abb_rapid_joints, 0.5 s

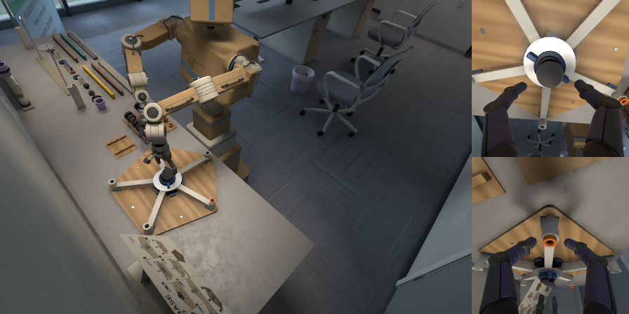R joints 90 -2 -110 72 -46 4 5, 444 48 70, 12 39 -91, -95 31 1, 46, tips 0 -31 146, 0 31 147. L joints 105 9 -137 47 -66 42 -130, 516 281 134, -6 -1 -100, 16 -99 0, 80, tips 0 49 146, 0 -48 146. Torso joints 502. Base. Camera 837 942 1067, -50 -41 -76, -72 69 9
T_ROB_R: MoveAbsJ [90.5,-2.2,-110.1,71.5,-46.3,4.1,4.9], vmax, fine, tool0;
T_ROB_R: g_MoveTo 45.8;
T_ROB_R: Set_thumb [0.0,-31.3,146.3];
T_ROB_R: Set_index [0.0,31.1,146.9];
T_ROB_L: MoveAbsJ [104.9,9.1,-136.9,47.1,-66.3,42.0,-130.5], vmax, fine, tool0;
T_ROB_L: g_MoveTo 79.9;
T_ROB_L: Set_thumb [0.0,48.8,146.1];
T_ROB_L: Set_index [0.0,-47.8,146.4];
Set_torso [501.6];
Set_base [0.0,0.0,0.0];

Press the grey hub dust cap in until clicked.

T_ROB_R: MoveAbsJ [90.4,-2.2,-110.1,71.4,-46.2,4.2,4.8], vmax, fine, tool0;
T_ROB_R: g_MoveTo 45.6;
T_ROB_R: Set_thumb [0.0,-31.4,146.2];
T_ROB_R: Set_index [0.0,30.9,146.9];
T_ROB_L: MoveAbsJ [104.4,9.3,-136.6,47.1,-65.7,41.0,-130.1], vmax, fine, tool0;
T_ROB_L: g_MoveTo 80.1;
T_ROB_L: Set_thumb [0.0,48.9,146.1];
T_ROB_L: Set_index [0.0,-48.1,146.4];
Set_base [0.0,-0.1,0.0];
